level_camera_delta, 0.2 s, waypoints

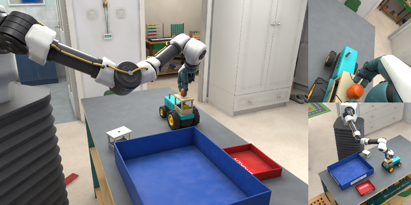R 127 378 1103, 0 100 -1, -15 1 99, 29, tips 15 26 124, 24 70 125, 5 70 125, -11 43 56, -22 42 51. Base. Camera 561, -1 37 93, 100 2 0

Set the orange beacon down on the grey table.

R498500500501539500505t500497500i500501500m501501500r500498504l501498505 B500500500
